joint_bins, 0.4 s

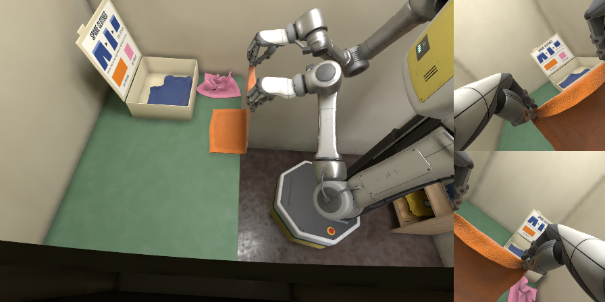R joints 10 14 -29 127 -6 -72 25, 581 -122 1089, 38 9 -92, 89 22 40, 0, tips 17 43 135, 26 56 136, 6 56 137, -11 52 131. L joints 24 22 -58 125 -27 -99 68, 540 83 1090, 39 6 -92, -91 -13 -40, 0, tips 17 -42 135, 26 -56 136, 7 -56 136, -11 -51 132. Torso joints 911. Base. Camera 520 609 1654, 10 -49 -87, -97 -25 3

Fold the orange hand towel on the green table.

136 126 130 112 131 134 129 0 128 128 128 128 128 128 128 128 128 128 128 128 131 131 136 117 139 140 130 0 128 128 128 128 128 128 128 128 128 128 128 128 128 128 128 128
